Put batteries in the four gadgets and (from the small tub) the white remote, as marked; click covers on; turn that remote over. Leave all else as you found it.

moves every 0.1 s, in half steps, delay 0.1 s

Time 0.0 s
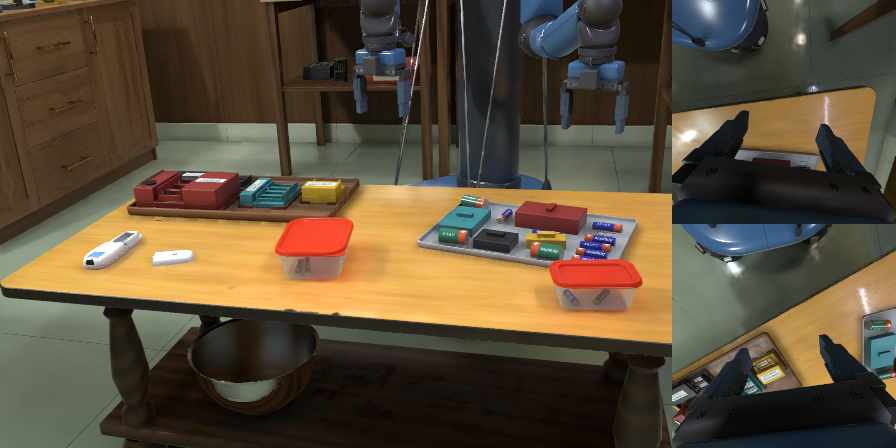C521 R522581628500600500582500443094e526546704 L624590601500600500582500443094e617553678

hold
L500492500498500499500
L500478500494500498500
L500472500492500500500
L499474502492500500500
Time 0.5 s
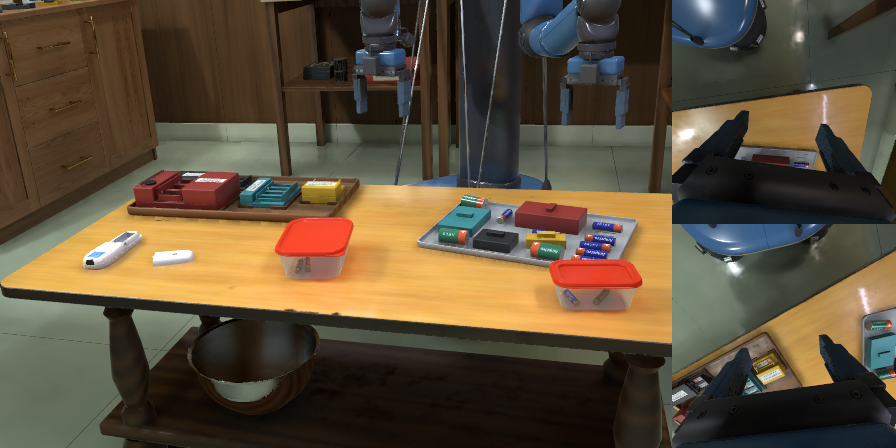C521 R522581628500600500582500443094e526546704 L624586601500600496582497443094e617553679

L499482502
L500492500498500499500
hold
hold
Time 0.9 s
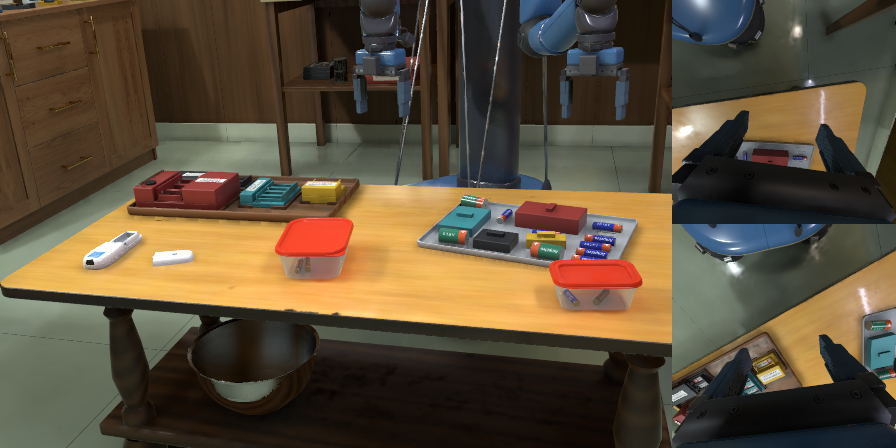C521 R522581628500600500582500443094e526546704 L624584601501600494582496443094e617553679

B500500499
B501502491
B504504477
B507507461
B509509448
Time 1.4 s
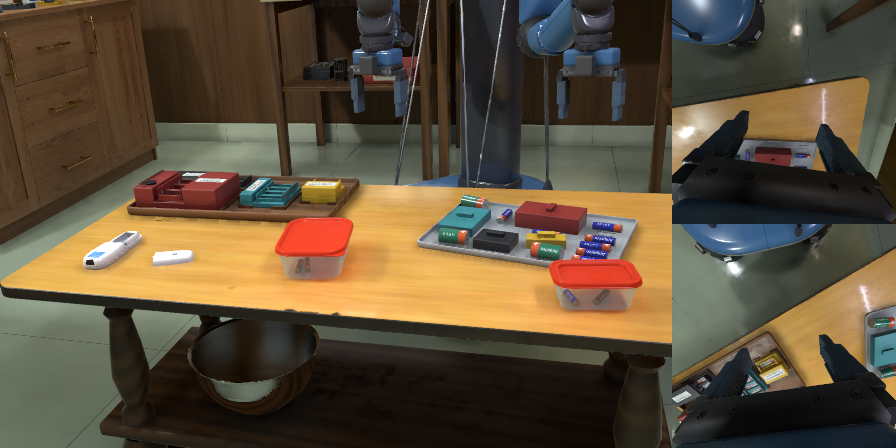C521 R518581629500600500579500439094e526546705 L618584598500600493579496439094e614553675

B510510438
B511511433
B511511431
B511511432
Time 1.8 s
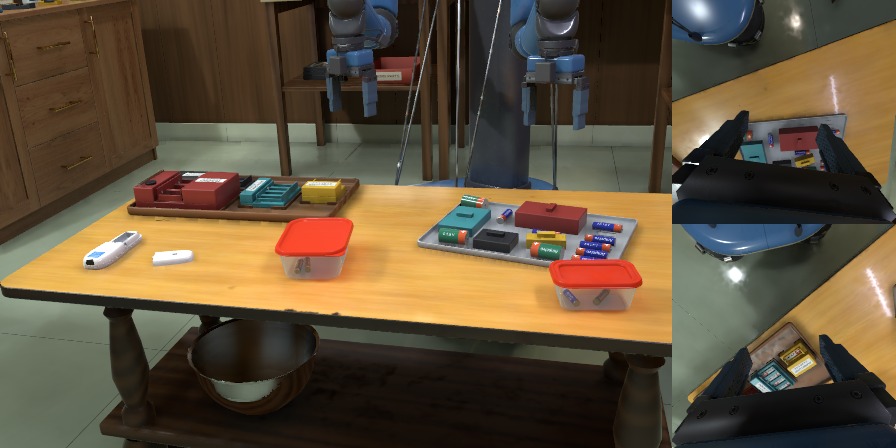C521 R499581639500600500564500423094e524546711 L591584586499600494564496423094e605553663

B510510437
B509509446
B507507457
B504505471
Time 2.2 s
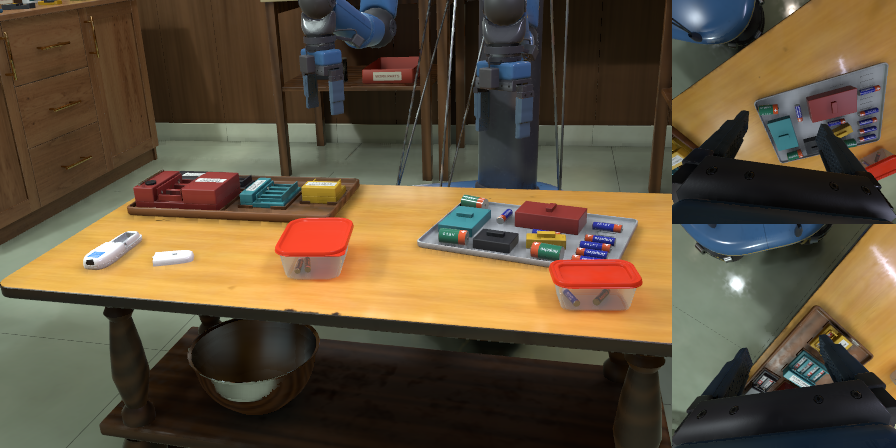C521 R488581648500600500551500414094e523546716 L570584581498600494551496414094e595553655

B501502487
hold
hold
hold
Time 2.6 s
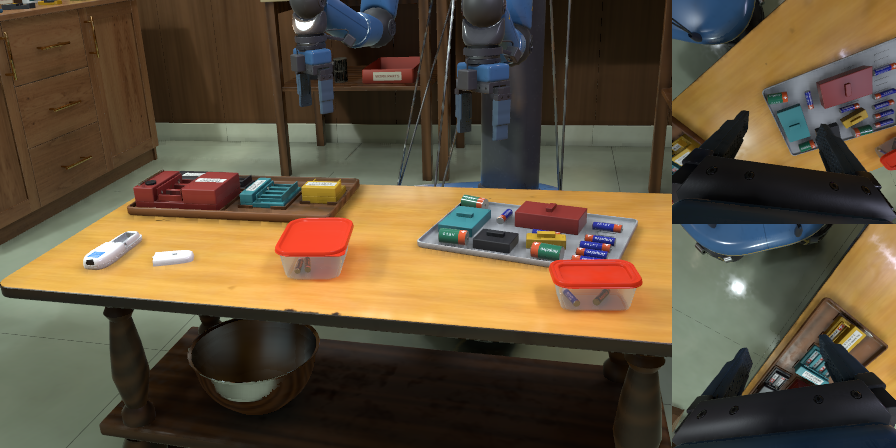C521 R486581650500600500548500412094e524546716 L565584581498600494548496412094e594553655

hold
hold
R500506500e500508500 L500506500e500508500
R500522500e500522500 L500522500e500522500
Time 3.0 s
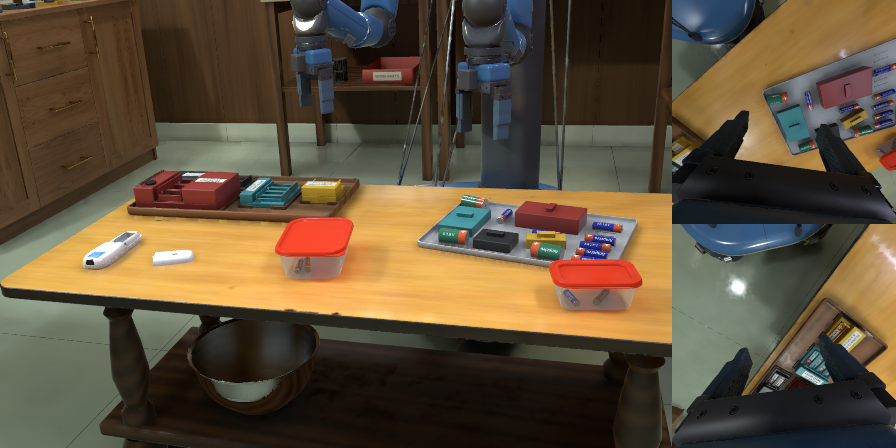C521 R486581650500600500548500412094e524546716 L565584581498600494548496412094e594553655

R500538500e500536500 L500538500e500536500
R500548500e501542502 L500548500e501542502
R500550500e501542502 L500550500e501542502
R500544500e501542502 L500544500e501540502
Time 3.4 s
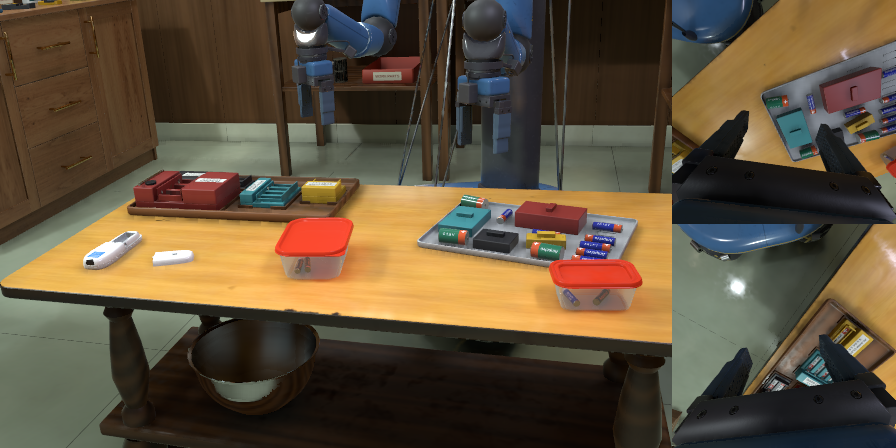C521 R486590650500600500548500412094e524555717 L565593581498600494548496412094e594562655

R500538500e500540500 L500538500e500540500
R500532500e500540500 L500532500e499540498
R500518500e499532498 L500518500e499532496
hold
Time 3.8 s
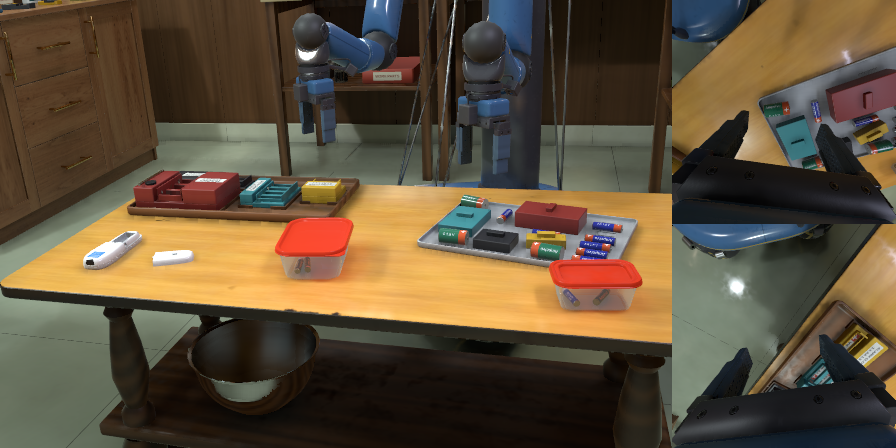C521 R486599650500600500548500412094e524563716 L565601581498600494548496412094e594570655

hold
hold
hold
L504502499500498500461
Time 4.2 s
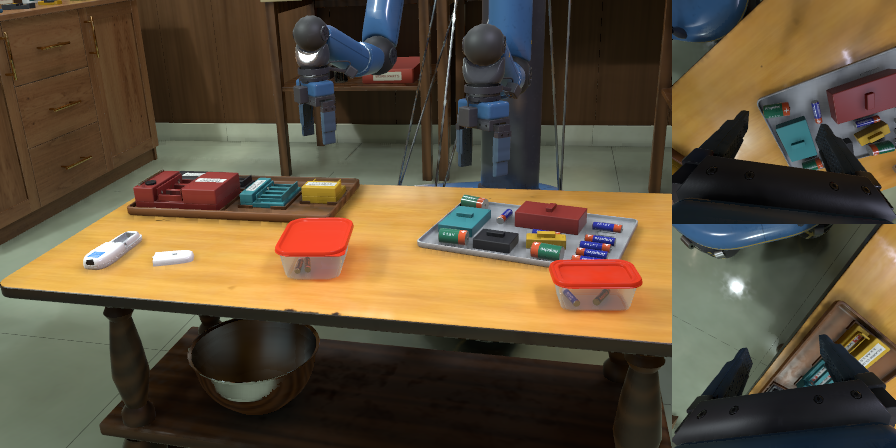C521 R486599650500600500548500412094e524563716 L565601581498600494548496412094e594570654

L521504485500494500500
L544504468502488501500
L567506452502480499500
L582510439502474499500
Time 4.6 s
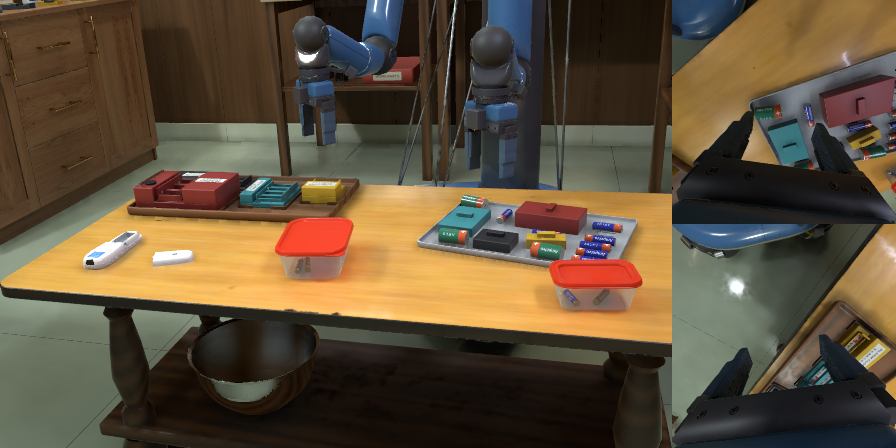C521 R486599650500600500548500412094e524563716 L574602574498600495556497417060e593570651

L590510433504470499500
L593506432504470499500
L591508431502470499500
L590514433502470499500
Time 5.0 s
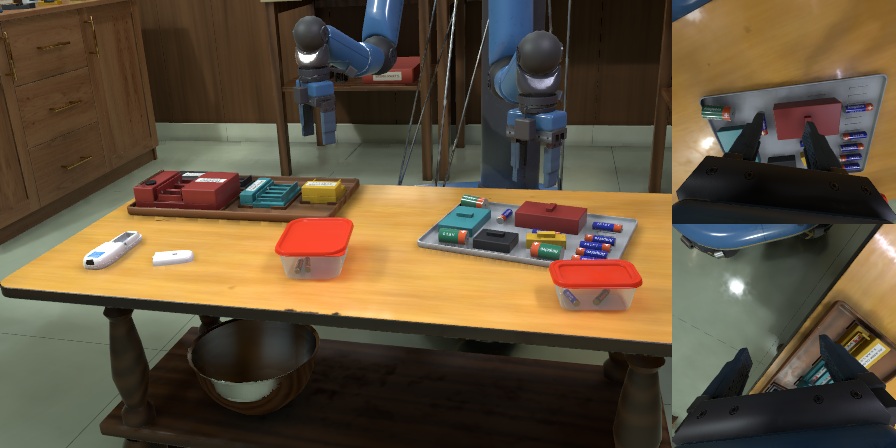C521 R486599650500600500548500412094e524563716 L594604560499600498573499432055e593569637

L590522435502472499500
L583526437502474499500
L565524451502480499500
L544516466501486498500
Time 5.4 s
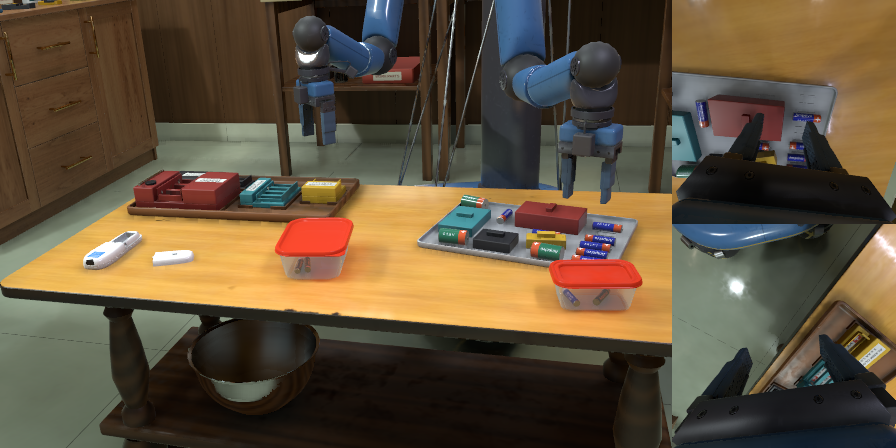C521 R486599650500600500548500412094e524563716 L611610547499600500584501446055e598566624

L523508483
hold
hold
hold
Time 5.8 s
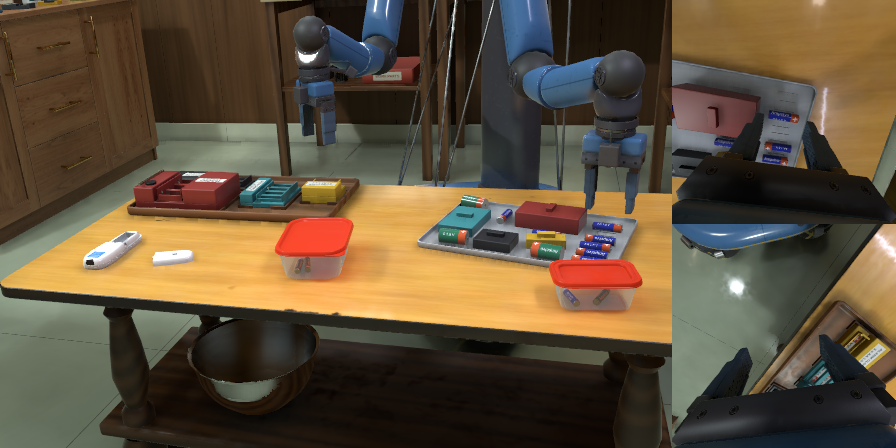C521 R486599650500600500548500412094e524563716 L614611545500600500586500449055e599565622

hold
L501516498500498500500
L501532498
L500534500
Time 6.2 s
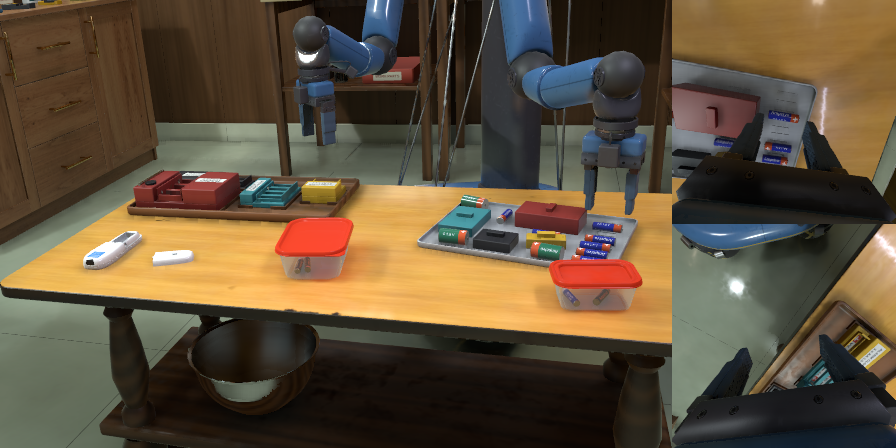C521 R486599650500600500548500412094e524563716 L614613544500600500586500450055e599565622

L500526500
L500512500
hold
L500500500
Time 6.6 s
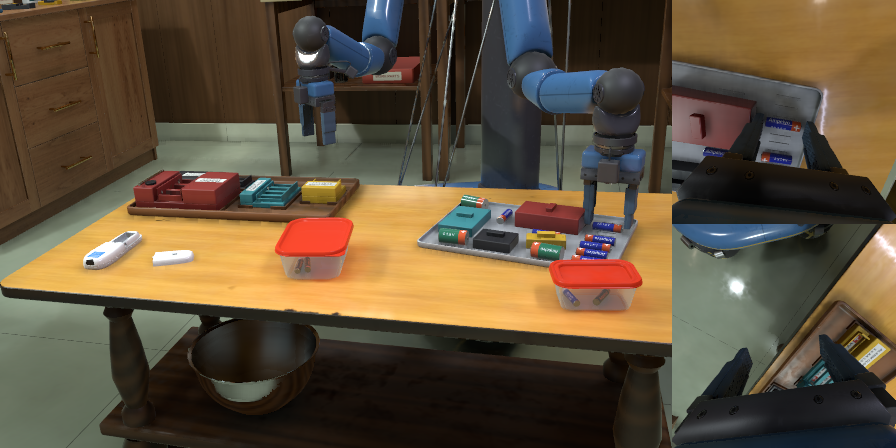C521 R486599650500600500548500412094e524563716 L614618544500600500586500450055e599565623

L500500500500500500460
L500500500500500500460
L500498500500500500460
L500498500500500500460
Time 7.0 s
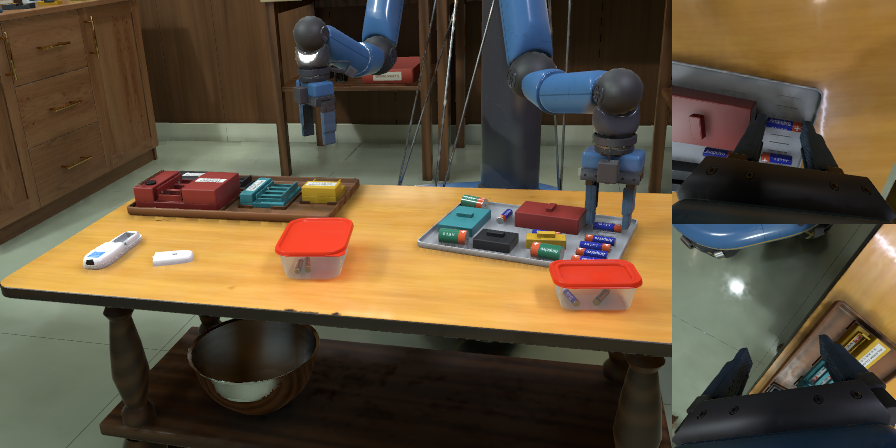C521 R486599650500600500548500412094e524563716 L614618544500600500586500450048e599565623

L500500500500500500490
L500500500500500500490
L500500500500500500490
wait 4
R506500533495504503500 L500472500
R511500569490508508500 L496444501500502500500
R513500601488512507500 L483428510500510500500
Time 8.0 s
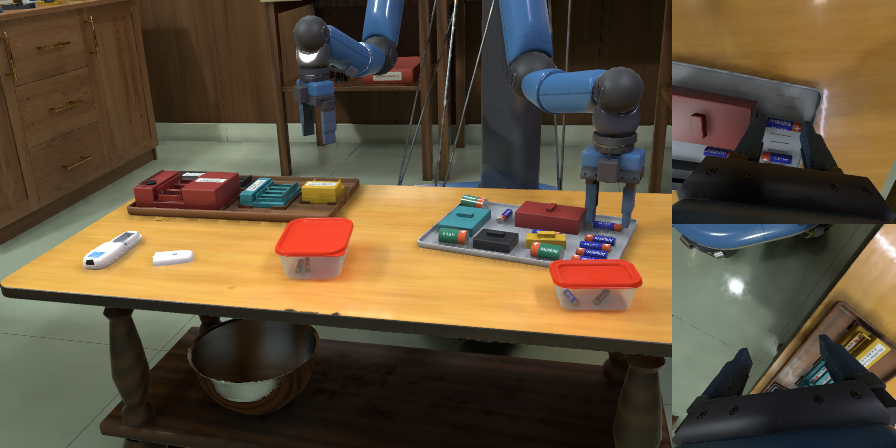C521 R486599655499600498546499411094e527566724 L614614544500600500586500450048e599565622

R513500613490514506500 L461430521500522500500
R514500597495514505500 L428458539498540499500
R510500571497510503500 L399488552498556499500
R505500536 L387502559498564499500
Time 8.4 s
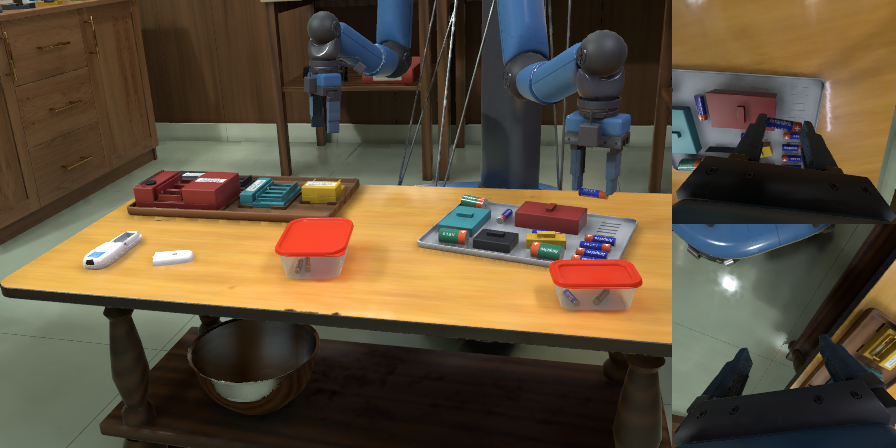C521 R489598678493599491537494407094e538570742 L599602552501600498569498427048e594567629

R501500511 L385502560498564501500
R500500500500500500500 L385504560498564501500
R500500500 L385504560498566499500
L385502560500566500500
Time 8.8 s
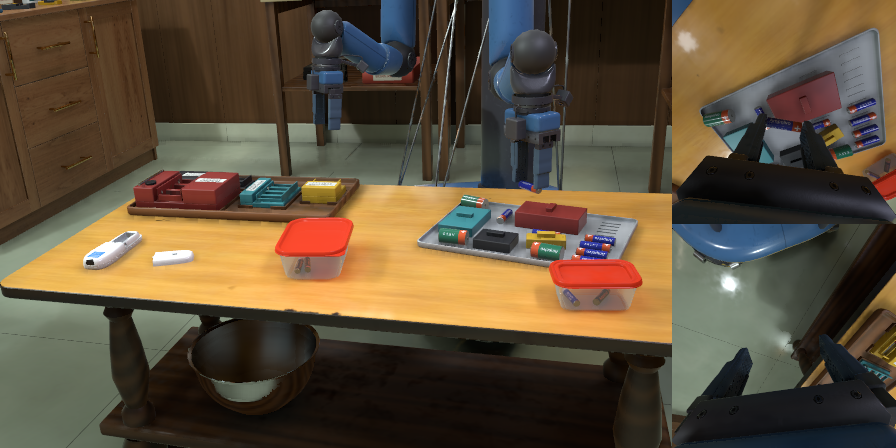C521 R490599679493599491537494407094e539570744 L577603564500600496532496405048e590570642

L385502560499564502500
L385504560501564502500
L383504560502566501500
L383502558502566501500
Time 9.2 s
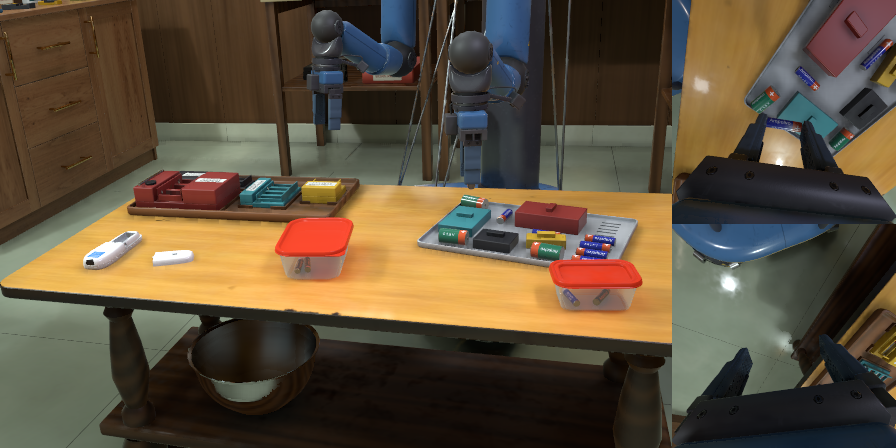C521 R490599679493599491537494407094e539570744 L549603579499600497477497403048e589570645

L385502558502564501500
L385502560502564501500
L383504560502566499500
L383502558502566499500
